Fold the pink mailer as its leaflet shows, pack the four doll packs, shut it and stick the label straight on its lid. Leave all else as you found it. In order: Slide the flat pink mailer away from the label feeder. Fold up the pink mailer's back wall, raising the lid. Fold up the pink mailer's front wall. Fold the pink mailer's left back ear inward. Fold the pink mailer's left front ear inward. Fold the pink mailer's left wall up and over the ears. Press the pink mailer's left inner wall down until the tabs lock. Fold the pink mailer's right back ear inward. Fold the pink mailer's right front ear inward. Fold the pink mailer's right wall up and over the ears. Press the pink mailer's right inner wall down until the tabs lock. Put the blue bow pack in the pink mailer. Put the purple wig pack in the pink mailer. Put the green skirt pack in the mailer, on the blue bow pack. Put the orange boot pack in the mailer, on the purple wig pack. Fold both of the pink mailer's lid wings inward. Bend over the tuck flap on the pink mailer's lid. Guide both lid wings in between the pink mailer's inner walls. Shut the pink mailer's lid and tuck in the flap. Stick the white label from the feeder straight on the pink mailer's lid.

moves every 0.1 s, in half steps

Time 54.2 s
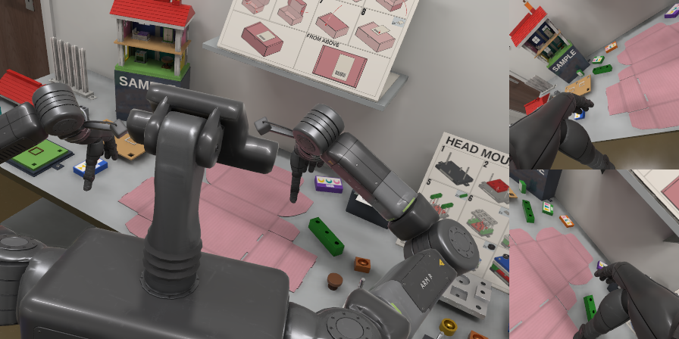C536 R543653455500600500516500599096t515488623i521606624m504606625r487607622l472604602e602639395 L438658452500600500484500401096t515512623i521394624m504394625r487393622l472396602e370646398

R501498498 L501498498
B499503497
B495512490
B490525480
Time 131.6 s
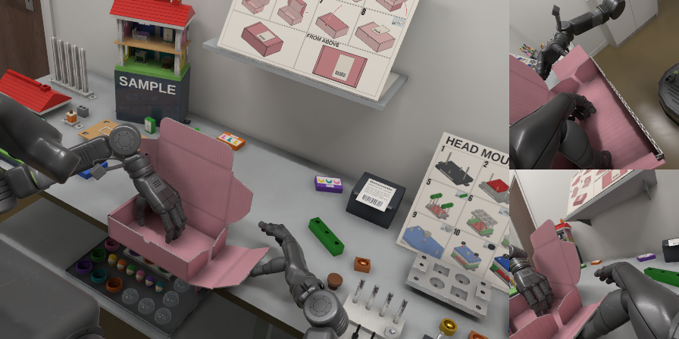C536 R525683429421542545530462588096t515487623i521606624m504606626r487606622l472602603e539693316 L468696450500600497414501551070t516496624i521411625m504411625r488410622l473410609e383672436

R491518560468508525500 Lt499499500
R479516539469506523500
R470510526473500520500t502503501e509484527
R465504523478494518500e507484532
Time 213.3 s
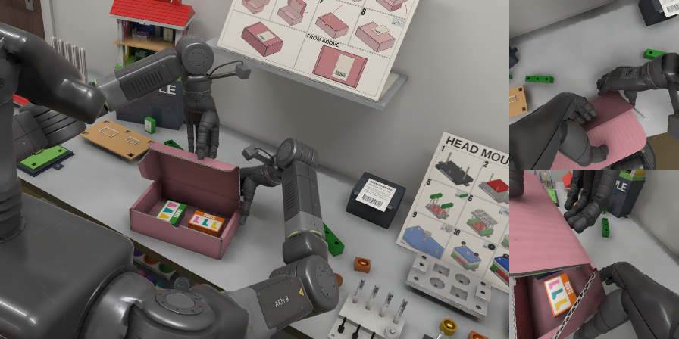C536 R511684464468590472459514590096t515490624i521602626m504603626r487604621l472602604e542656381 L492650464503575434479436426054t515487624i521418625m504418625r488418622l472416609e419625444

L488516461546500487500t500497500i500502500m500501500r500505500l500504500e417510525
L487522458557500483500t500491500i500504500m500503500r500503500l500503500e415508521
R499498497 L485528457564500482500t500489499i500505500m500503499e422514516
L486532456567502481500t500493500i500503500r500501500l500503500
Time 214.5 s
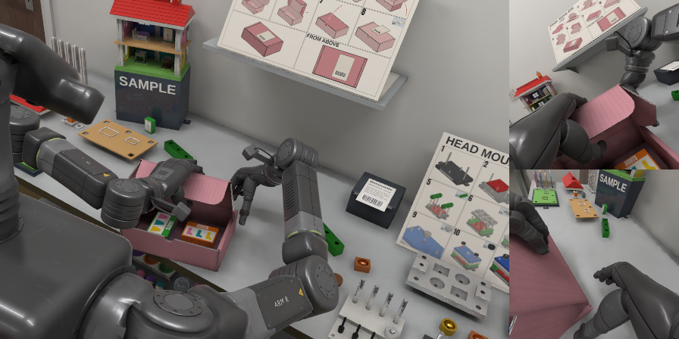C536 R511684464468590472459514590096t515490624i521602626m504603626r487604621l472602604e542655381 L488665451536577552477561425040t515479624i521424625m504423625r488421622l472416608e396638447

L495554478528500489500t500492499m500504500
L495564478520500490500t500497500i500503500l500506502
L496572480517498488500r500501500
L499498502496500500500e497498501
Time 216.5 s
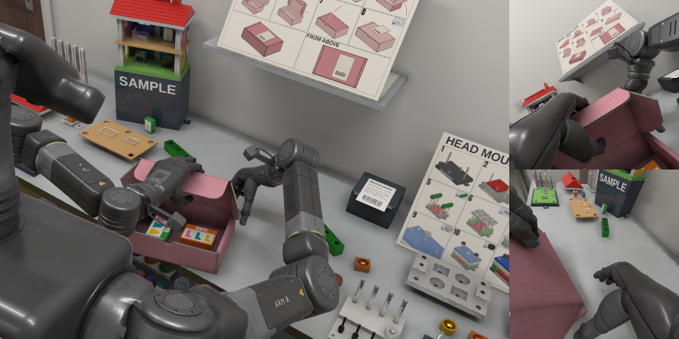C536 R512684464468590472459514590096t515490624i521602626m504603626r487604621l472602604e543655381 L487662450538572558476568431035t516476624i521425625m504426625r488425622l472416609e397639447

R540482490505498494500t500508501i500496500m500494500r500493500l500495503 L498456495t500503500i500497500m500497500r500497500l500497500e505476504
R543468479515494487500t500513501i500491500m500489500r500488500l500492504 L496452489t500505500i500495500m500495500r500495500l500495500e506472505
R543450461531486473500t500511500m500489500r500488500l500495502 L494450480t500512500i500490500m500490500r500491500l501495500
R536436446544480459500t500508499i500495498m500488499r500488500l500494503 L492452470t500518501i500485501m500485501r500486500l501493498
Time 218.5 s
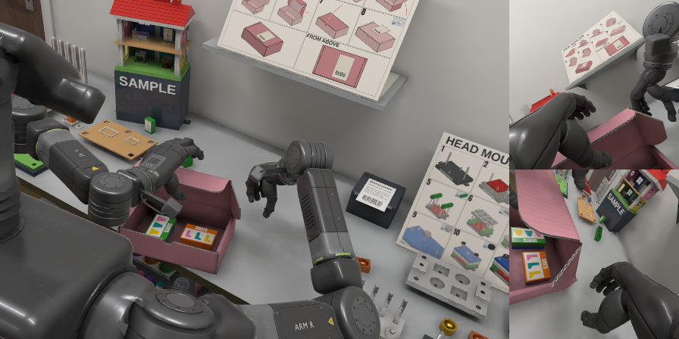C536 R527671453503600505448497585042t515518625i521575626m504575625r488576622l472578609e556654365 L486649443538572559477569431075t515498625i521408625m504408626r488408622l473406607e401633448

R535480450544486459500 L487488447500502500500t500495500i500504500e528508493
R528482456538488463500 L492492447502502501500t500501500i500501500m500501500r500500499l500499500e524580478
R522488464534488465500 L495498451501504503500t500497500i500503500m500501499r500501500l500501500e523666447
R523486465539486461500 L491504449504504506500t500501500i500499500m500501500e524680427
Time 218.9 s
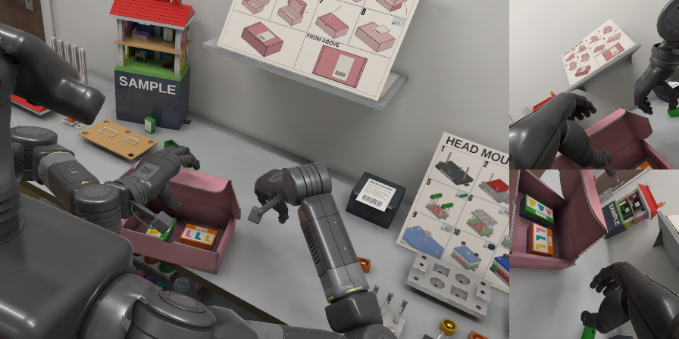C536 R534668446525591532439490579042t515518625i521575626m504575625r488576622l472578609e563655349 L485648433538572558474569432070t515496625i521411625m504410625r488409621l473409609e406646444

R527488457550482451500 L492512438509510513500t500499500i500500501e529634430
R529488452560480440500 L502522430516522523500i500499500e521574452
R526492455565480438500 L514538442521534534500l499497499e496528485
R519496465566478436500 L518554467526542543500e468494511
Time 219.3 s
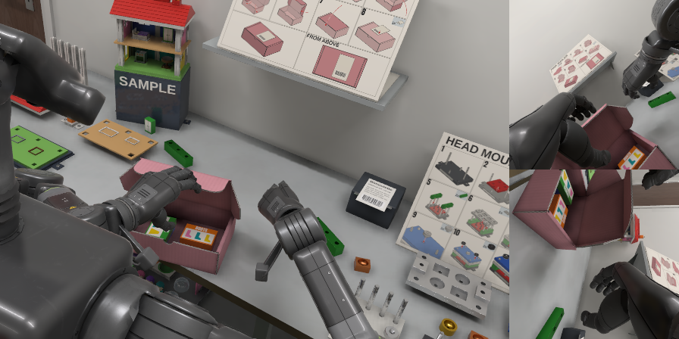C536 R540665439548557567425487565042t515518625i521575626m504575625r488576622l472578609e567655327 L486653421535572560452569446070t515496625i521411625m504411626r488410622l473412609e409664434

R511502477566476436500 L513568486528546549500e446474530
R505504485554480446500 L505576494529550551500e435464535
R502504492532490466500 L494582495530554554500e427456536
L480588495532558555500e424448535
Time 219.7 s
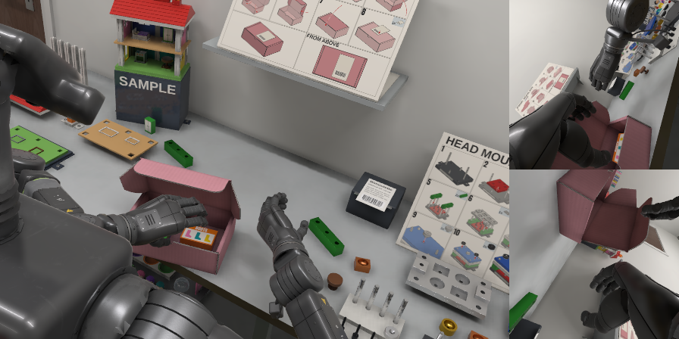C536 R542664437551518584416494553042t515518625i521575626m504575625r488576622l472578609e563660311 L487668419531571564417553481070t515496625i521411625m504411626r488410622l473411609e398658440

L469590496532558557500e425442531
L461592499532556557500e433438526
L455588501532554555500e443434522
L456578508526548548500
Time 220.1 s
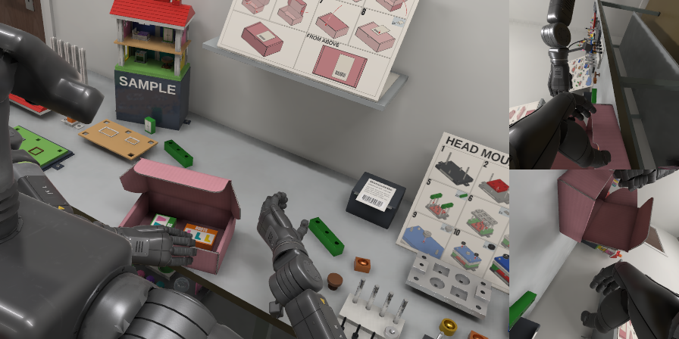C536 R542664437552518584416494553042t515518625i521575626m504575625r488576622l472578609e563661311 L479686419529567568404518523070t515496625i521411625m504411626r488410622l473411609e385647445

L465562517520538538500
L478542518512524526500
R498498499 L490522513
hold
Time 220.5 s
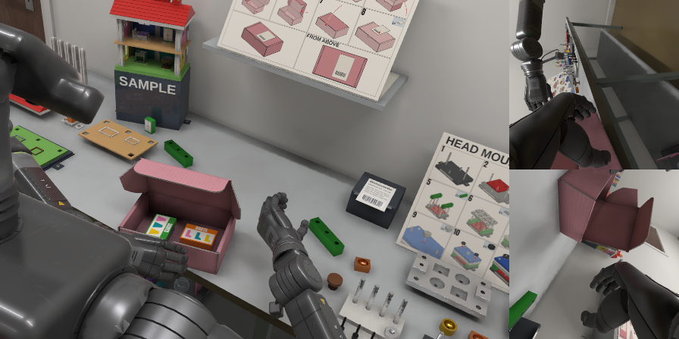C536 R542664437552518584416494554042t515518625i521575626m504575625r488576622l472578609e563661311 L476693422529566569407501538070t515496625i521411625m504411626r488410622l473411609e380640446

L497498501500500500500
hold
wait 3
R499498502 L500500500
hold
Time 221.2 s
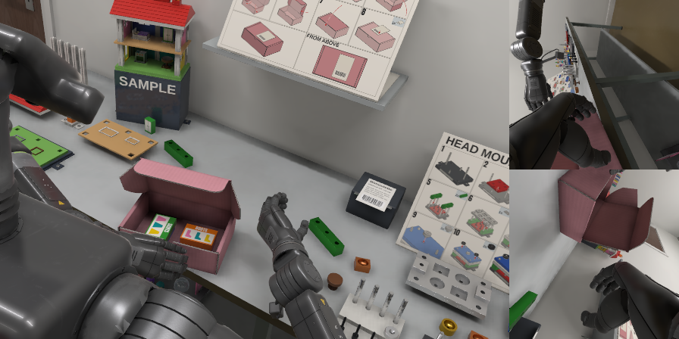C536 R542664437552518584416494554042t515518625i521575626m504575625r488576622l472578609e563661311 L476693422529566569407501538070t515496625i521411625m504411626r488410622l473411609e380640446

R497498501
hold
hold
L498498510
L498496519500502500500
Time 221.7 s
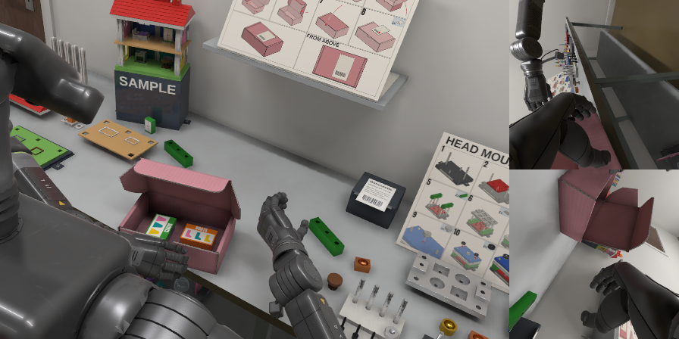C536 R542664437552518584416494554042t515518625i521575626m504575625r488576622l472578609e563661311 L476693422529566569407501538070t515496625i521411625m504411626r488410622l473411609e380640446

L500496529500504500500
L503498530500506500500
L506498534500506500500
L508498539500508500500
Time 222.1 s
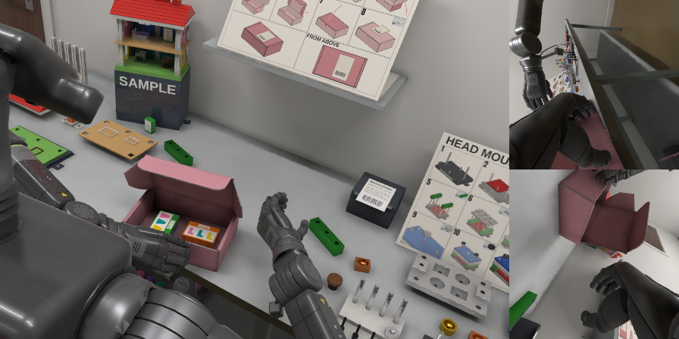C536 R542664437552518584416494554042t515518625i521575626m504575625r488576622l472578609e563661311 L477693428531566568409501540070t515496625i521411625m504411626r488410622l473411609e377637447

L509498546500510500500e485468504
L512498550500512500500e487466505
L511498552501514498500e488468503
L511498552501514498500
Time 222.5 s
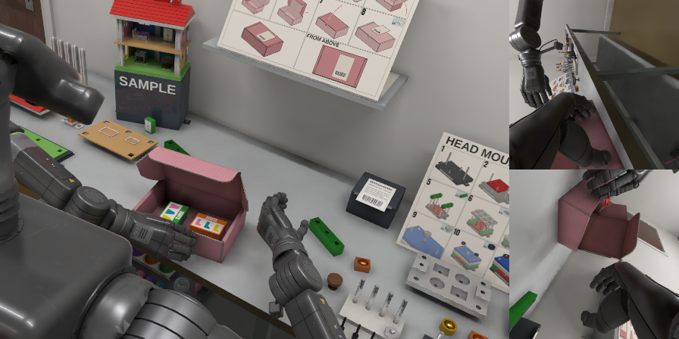C536 R542664437552518584416494554042t515518625i521575626m504575625r488576622l472578609e563661312 L479693438536566566412501548070t515496625i521411625m504411626r488410622l473411609e374631447

L508498544500512500500
L508498535500508500500
L505498522500506500500
R494500499t500499500i500501500m500501500r500501500l500501500 L503498512
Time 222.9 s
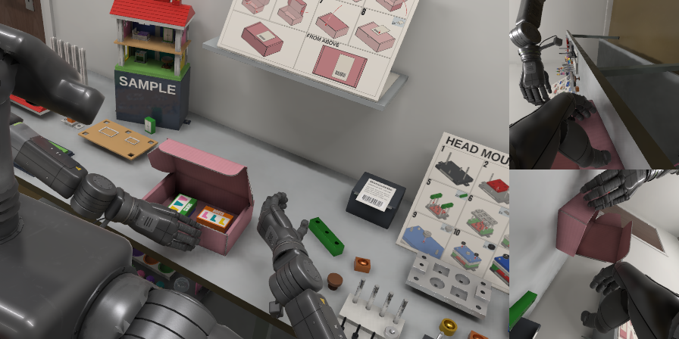C536 R542664437552518584416494554042t515518625i521575626m504575625r488576622l472578609e563661312 L481693444540566563415501553070t515496625i521411625m504411626r488410622l473411609e374627448

R467502500 L494494493
R436506500503500499500 L488488479t500499500i500503500m500503500r500502500l499501500
R412508498 L476476475506496496500t500493500i500509500m500508500r500508500l499507500
R405510499505500498500 L467462486513490491500t500489500i500512500m500512500r500511500l499510500
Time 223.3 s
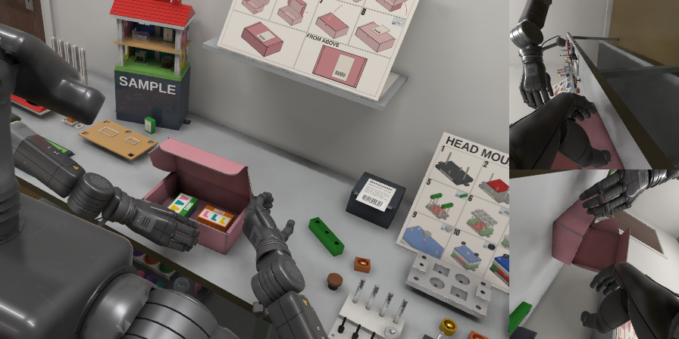C536 R534665437552517584416493554043t515518625i521576626m504576625r488577622l472579609e558669314 L480692443541566563416501554068t515495625i521412625m504412626r488411622l473413610e372626447

R410502513 L457444506527480486500t500489500i500506500m500506500r500511500
R419494530 L451432528536472480500t500497500i500505500m500505500r500505500l500501499
R438488542503500499500 L450426554548464474500t500498500i500503500m500503500r500503500l500500499e450536479
R456490541 L451434574549462470500t500495499i500504500m500503499e458540478
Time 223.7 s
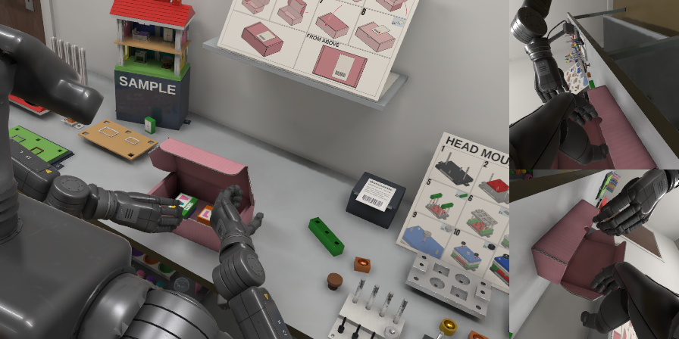C536 R517665442552515584416493554043t515518625i521576626m504576625r488577622l472579609e549680325 L471679448535545582408502539048t515486625i521422625m504422626r488422622l473420609e362632444

R476494526 L457440581546466473500t501478496i500511498m500506498l500501500e467530480
L462450575536472480500t500499500i500501500m500501500
R498498499500498500500 L469458561526480488500t500504500i500498500m500499500
L477470544517488493500m500497501
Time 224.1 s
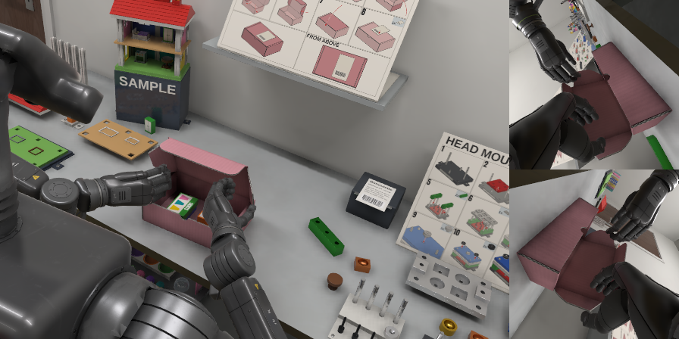C536 R514665445552514584416493553043t515518625i521576626m504576625r488577622l472579609e547682329 L462667463522518596403508521038t515478624i521426625m504425625r488423622l473421609e356636440

L488482525
hold
hold
R501498498
hold
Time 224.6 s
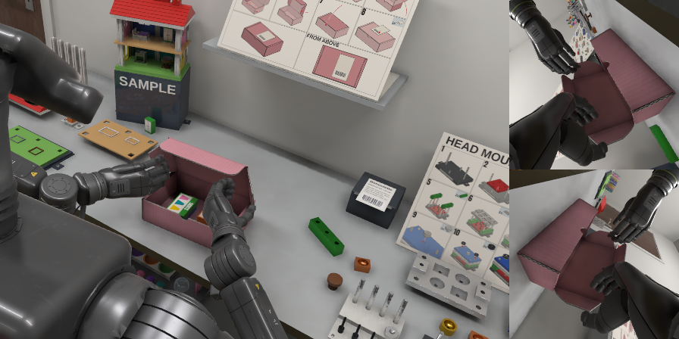C536 R514665445552514584415493553043t515518625i521576626m504576625r488577622l472579609e547682329 L461665466520514597402508519044t515483624i521424625m504423625r488423622l473421609e354635440

hold
hold
R504500497
hold
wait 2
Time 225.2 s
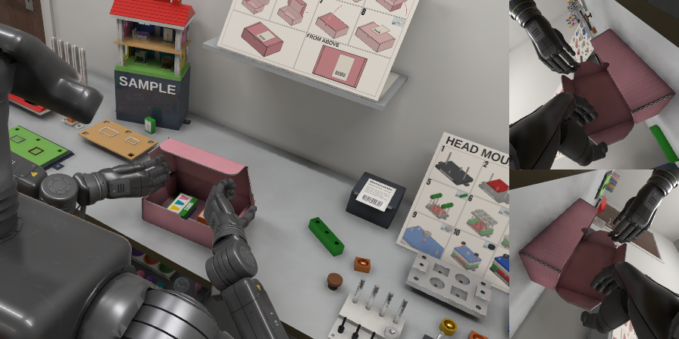C536 R514665445552514585415493553043t515518625i521576626m504576625r488577622l472579609e547682329 L461665466521514597402508519044t515483624i521424625m504423625r488423622l473421609e354635440

R505500518500502500500t500501500i500499500m500499500r500499500l500499500 L501500527r500501500l500501500
R513504537500504500500t500503500i500497500m500497500r500497500l500497500 L503502555501504498500t500494500i500502500m500502500r500503500l500503500
R522506548500504500500t500507499i500496499m500498499 L506504567t500498500e499490502
R523506544t500502500i500498500m500498500 L509506555t500494500i500503500r500505500l500505500
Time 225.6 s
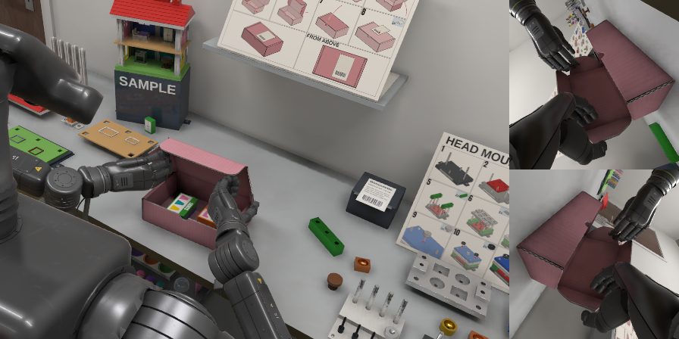C536 R516666451553514583416493554038t515520624i521574625m504574625r488575622l472577609e547682333 L461666474522514597403509521040t515480624i521425625m504425625r488425622l473424609e353634440

R510504536t500504500i500495500m500495500r500495500l500495500 L518504533t501485497i500508499m500505499r500505500l500505500
R492504527t500503500m500496500r500495500l500495500 L525504512t500497500i500504500m500505500r500505500
R478504518t500504500i500495500m500495500r500495500l500495500 L529502499t500503501i500504500r500506500l500505500
R475502515t500499500i500495500m500495500r500495500l500495500 L529502494i500502501m500504501r500506500l500505500
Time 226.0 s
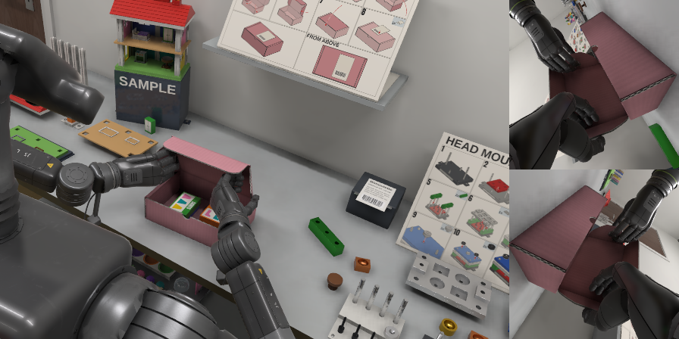C536 R517667457553514583417493555032t515523624i521569625m504570625r488570622l472572609e545683338 L465667479522514597403509521028t516473623i521431625m504429625r488431622l473428609e357635442

R480500510503500499500i500495500r500495500l500495500 L523502493502500501500i500503500m500505500r500506500l500505500
R484500506504500497500i500495500m500495500r500495500l500495500 L516502490504500500500t500501500i500504500m500505500r500506500l500505500
R489502499i500495500m500495500r500495500l500495500 Li500505500m500505500r500506500l500505500
R493500497503500499500i500495500m500495500r500495500l500495500 L503500493m500505500r500506500l500505500
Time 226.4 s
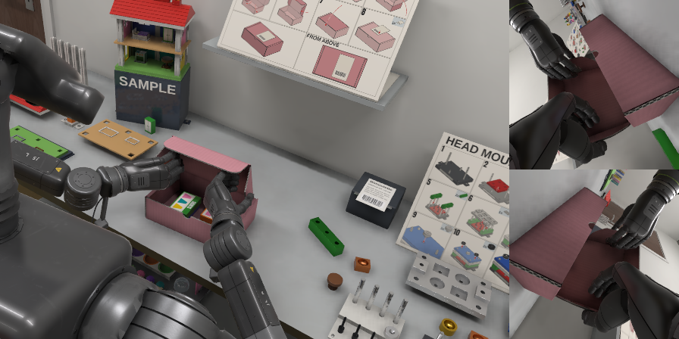C536 R513668459554513583417493555029t514520625i521564625m504565625r488564622l472566609e542685340 L469668478522512597403509521031t515480625i521434625m504435625r488438622l473434609e361637443

R494506495507500499500i500495500m500495500r500495500l500495500 L502504492504500495500i500504500m500505500r500506500l500505500
R491512491510500498500i500495500m500495500r500495500l501495500 L500512487510500494500i500505500m500505500r500506500l500505500
R491518487512498499500i500494500m500495500r500495500l501495500 L497518483511502492500i500505500m500505500r500506500l500505500
R492518485512498499500i500494500m500495500r500495500l500495500 L496518485510502494500i500505500m500505500l500505500
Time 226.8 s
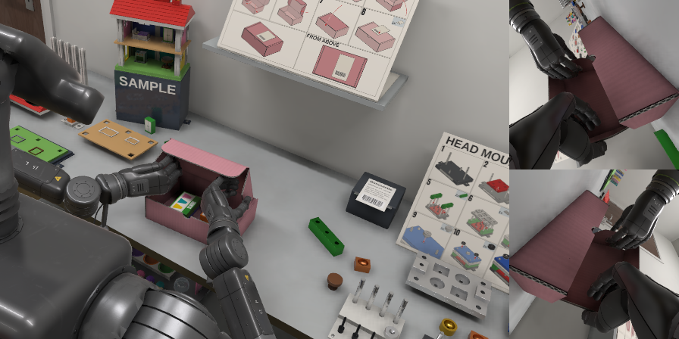C536 R512669458554509584416491554023t514520625i521558626m504559625r488558622l472560609e538688337 L469669476522507597403511522026t515481625i521440625m504440625r488445622l473441609e361641442

R495520487512498499500i500494500m500495500r500495500l500495500 L495520487510502494500i500505500m500505500l500505500
R496518489512498499500m500495500r500495500l500495500 L496518489510502494500i500505500m500505500l500504500
R497512492t501506499i500498499m500500499r500495500l500495500 L497512492i500505500m500505500
Rt502517497i500494497m500499499r500495500l500495500 Lt501492499i500503499m500501499e502498501
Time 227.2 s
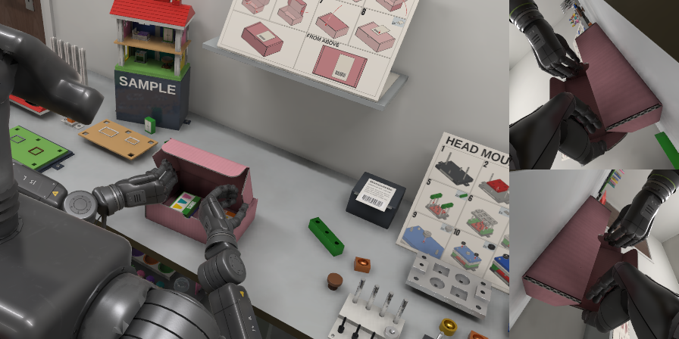C536 R511673456552502585415487552015t515522624i521551626m504552625r487552622l472553609e533692332 L469673474524500597404514524018t515480624i521446626m504447626r488449622l473446609e361645440

R499496497501500498500t502519496i500492497m500497498r500499500l500499500 Lt502479496i499508497m500504498
Rt501516497l500501500 Lt500494500i500502500m500501500
Rt499497502i500503502m500500501 Lt499495501
Rt499499503m500500502l500501500 Lt499500502
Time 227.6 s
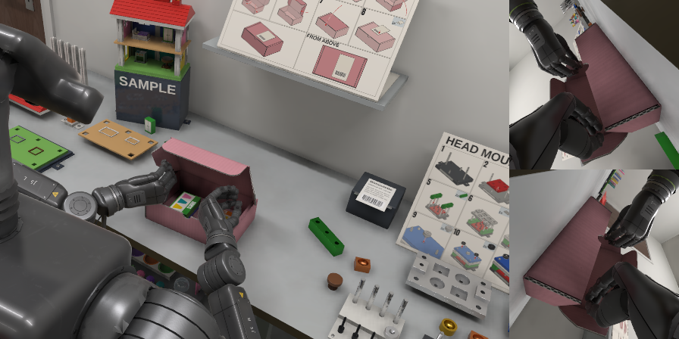C536 R511673455552501585415488552000t516536622i521547624m504550623r487550622l472552609e533692331 L469673474524500597404514524002t516467623i521451625m504450625r488449622l473447609e361644441

Rt499501502i500503501 Lt500495501
R501496498t500501500i500508500m500507500r500508500l500508500 L498496499t500497500i500493500m500492500r500492500l500493500
R508490493496496498500t500495500i500514501m500512500r500514501l500513500 L489490499500506504500t500504500i500488500m500488500r500490499l500488500
R516484485493490497500t500488500i500519500m500513500r500518500l500515500 L480484500498512508500t500511500i500481500m500487500r500485500l500486500
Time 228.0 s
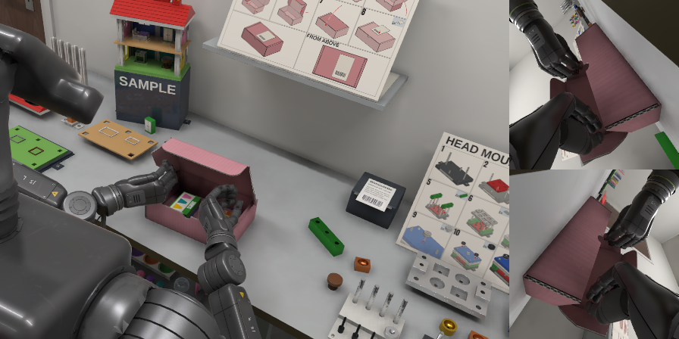C536 R511673455551502586415488551006t515534624i521555626m504557625r487557622l472559609e534691331 L468673474525501597404513525007t515466624i521445625m504443625r488443622l473441609e360644440

R521480479490486493500t500487500i500516500m500516500r500512499l500515500 L475478501498514513500t500513500i500483500m500484500r500484500l500489500
R522480477490486493500i500511499r500509499 L476480500498516513500m500489500r500490500l500490500
R521478479490488493500r500506500l500507500 L475478501498516513500r500494500l500492500
R520480481489488495500 L473480501497516512500r500498500
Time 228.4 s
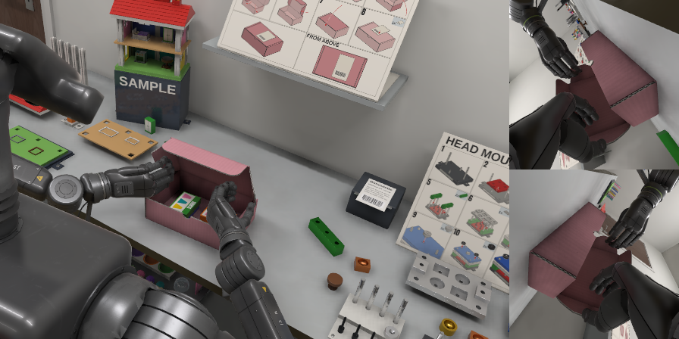C536 R515669452544505590410496544034t515522624i521571625m504572625r487571621l472574609e550680330 L464670474535504594406505535035t515478624i521428625m504428625r488429622l473427609e352637438

R518480480489486495500r500502500 L475478501497514512500
R521480483490486493500t500501500i500499500m500499500r500499500l501499500 L477480502497514512500t500499500i500501500m500501500l500501500
R521488501t500501500r500499500 L490486515
R520496523 L506496529r500501500
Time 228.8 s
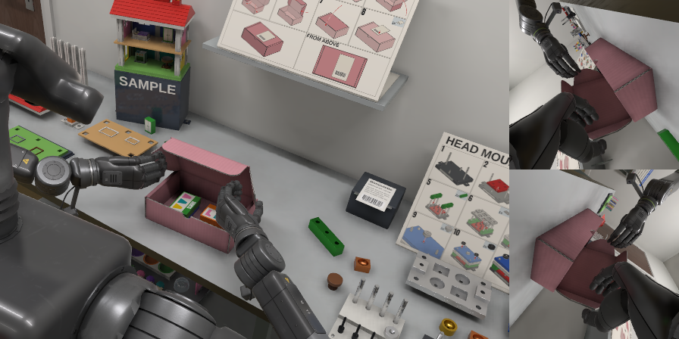C536 R519666449537509592407502537034t515522624i521572625m504572625r487572622l473574609e561667329 L460666475542509590410500543035t515478624i521428625m504429625r488428622l473426609e345631436

R517502539 L519502540
R517502543 L521504541e526502515
R509502533 L517502530
R504500520 L513498515
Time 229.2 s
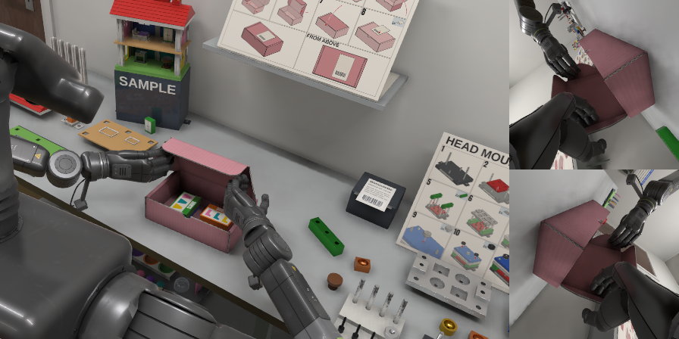C536 R521667456537509592407502537034t515522624i521571625m504571625r487572622l473574609e561665335 L463667482542509590410500543034t515478624i521429625m504429625r488428622l473426609e350632438

L506498505
R499498502
L500498500
Rt500502500i500498500m500498500r500497500l500498500 Lt500497500i500502500m500503500r500503500l500502500
